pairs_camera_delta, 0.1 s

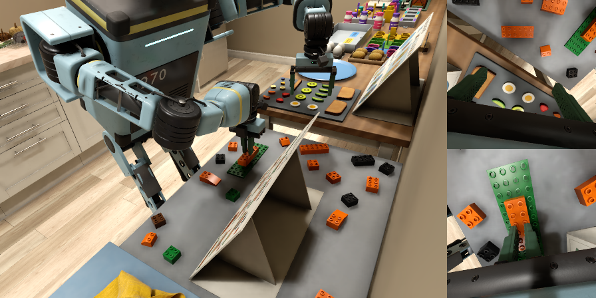R 83 3 1031, 9 81 58, 85 25 -47, 12. L 291 -193 1010, 7 81 58, -98 -6 21, 110. Base. Camera 652, -8 -81 -58

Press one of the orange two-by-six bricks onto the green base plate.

R: position x=+1 y=+9 z=+6 rotation rx=+0.1 ry=+0.0 rz=-0.1 | L: position x=+0 y=+0 z=+0 | base forward=+0 left=+0 turn_left=+0.0
